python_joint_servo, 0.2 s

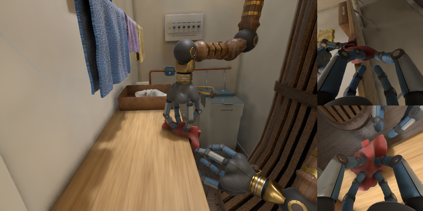R joints -20 2 -19 90 0 -91 22, 458 48 889, 2 0 -100, 96 29 2, 43, tips 0 -32 179, 30 0 179, 0 31 178, -33 0 178. L joints -14 -9 32 39 110 -78 -119, 394 144 798, 65 -75 -9, -42 -27 -86, 40, tips 0 30 179, 30 0 179, 0 -30 179, -30 0 179. Torso joints 667. Base. Camera 534 632 1202, 3 -93 -36, -100 -2 -3
right.servo_j([-0.346, 0.035, -0.329, 1.574, -0.004, -1.594, 0.380])
right.gripper.move(0.043)
right.move_thumb(0.000, -0.032, 0.179)
right.move_index(0.030, 0.000, 0.179)
right.move_middle(0.000, 0.031, 0.178)
right.move_ring(-0.033, 0.000, 0.178)
left.servo_j([-0.237, -0.159, 0.557, 0.674, 1.915, -1.362, -2.085])
left.gripper.move(0.040)
left.move_thumb(0.000, 0.030, 0.179)
left.move_index(0.030, 0.000, 0.179)
left.move_middle(0.000, -0.030, 0.179)
left.move_ring(-0.030, 0.000, 0.179)
torso.move(0.667)
base.move(0.000, 0.000, 0.000)

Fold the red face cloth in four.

right.servo_j([-0.346, 0.036, -0.329, 1.572, -0.003, -1.593, 0.379])
right.gripper.move(0.044)
right.move_index(0.030, 0.000, 0.178)
right.move_middle(0.000, 0.032, 0.178)
right.move_ring(-0.032, 0.000, 0.178)
left.servo_j([-0.238, -0.126, 0.566, 0.631, 1.903, -1.367, -2.109])
left.gripper.move(0.037)
left.move_thumb(0.000, 0.028, 0.178)
left.move_index(0.028, 0.000, 0.178)
left.move_middle(0.000, -0.027, 0.178)
left.move_ring(-0.027, 0.000, 0.178)
